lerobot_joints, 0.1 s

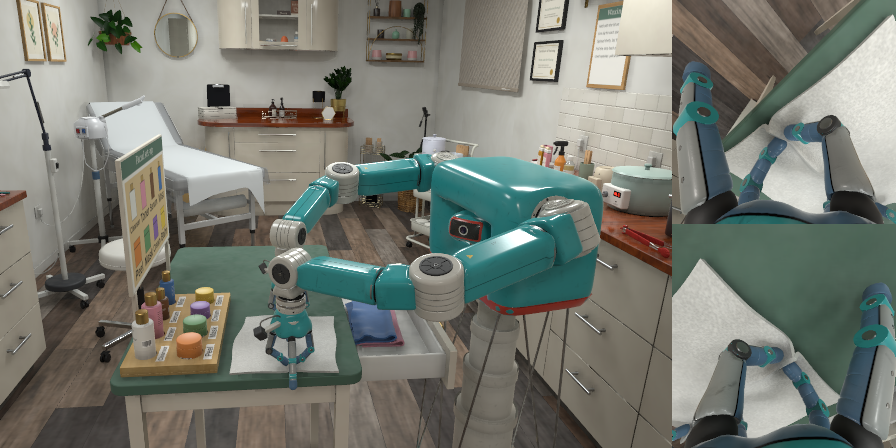R joints 90 20 -90 58 98 -75 -118, 547 -50 831, 0 1 -100, -99 13 1, 4, tips 0 -10 116, 93 0 111, 0 8 114, -91 0 113. L joints 74 29 -63 60 -105 88 36, 579 158 830, 0 -1 -100, 99 -13 0, 1, tips 0 9 115, 90 0 113, 0 -5 112, -90 0 114. Torso joints 399. Base. Camera 740 1110 1426, -24 -93 -29, -97 25 2
{"right_j1.pos": 89.9, "right_j2.pos": 19.7, "right_j3.pos": -89.5, "right_j4.pos": 57.9, "right_j5.pos": 98.0, "right_j6.pos": -74.7, "right_j7.pos": -117.9, "right_grip.pos": 3, "right_thumb_x.pos": 0.0, "right_thumb_y.pos": -10.2, "right_thumb_z.pos": 116.3, "right_index_x.pos": 92.8, "right_index_y.pos": 0.0, "right_index_z.pos": 111.1, "right_middle_x.pos": 0.0, "right_middle_y.pos": 7.6, "right_middle_z.pos": 113.8, "right_ring_x.pos": -90.6, "right_ring_y.pos": 0.0, "right_ring_z.pos": 113.4, "left_j1.pos": 74.0, "left_j2.pos": 28.9, "left_j3.pos": -62.6, "left_j4.pos": 60.2, "left_j5.pos": -104.8, "left_j6.pos": 88.1, "left_j7.pos": 36.0, "left_grip.pos": 1, "left_thumb_x.pos": 0.0, "left_thumb_y.pos": 9.3, "left_thumb_z.pos": 115.0, "left_index_x.pos": 90.2, "left_index_y.pos": 0.0, "left_index_z.pos": 113.4, "left_middle_x.pos": 0.0, "left_middle_y.pos": -5.4, "left_middle_z.pos": 112.4, "left_ring_x.pos": -89.9, "left_ring_y.pos": 0.0, "left_ring_z.pos": 113.6, "t1.pos": 399.0, "forward.pos": 0.0, "left.pos": 0.0, "turn_left.pos": 0.0}

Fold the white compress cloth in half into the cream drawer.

{"right_j1.pos": 89.8, "right_j2.pos": 19.6, "right_j3.pos": -89.5, "right_j4.pos": 57.8, "right_j5.pos": 97.9, "right_j6.pos": -74.6, "right_j7.pos": -117.9, "right_grip.pos": 0, "right_thumb_x.pos": 0.0, "right_thumb_y.pos": 0.8, "right_thumb_z.pos": 111.3, "right_index_x.pos": 87.8, "right_index_y.pos": 0.0, "right_index_z.pos": 115.1, "right_middle_x.pos": 0.0, "right_middle_y.pos": -6.3, "right_middle_z.pos": 106.8, "right_ring_x.pos": -86.6, "right_ring_y.pos": 0.0, "right_ring_z.pos": 116.4, "left_j1.pos": 73.9, "left_j2.pos": 28.9, "left_j3.pos": -62.7, "left_j4.pos": 60.2, "left_j5.pos": -105.0, "left_j6.pos": 87.9, "left_j7.pos": 36.0, "left_grip.pos": 0, "left_thumb_x.pos": 0.0, "left_thumb_y.pos": 0.8, "left_thumb_z.pos": 111.6, "left_index_x.pos": 84.2, "left_index_y.pos": 0.0, "left_index_z.pos": 117.4, "left_middle_x.pos": 0.0, "left_middle_y.pos": 5.5, "left_middle_z.pos": 108.3, "left_ring_x.pos": -83.9, "left_ring_y.pos": 0.0, "left_ring_z.pos": 117.6, "t1.pos": 399.2, "forward.pos": 0.0, "left.pos": 0.0, "turn_left.pos": 0.0}
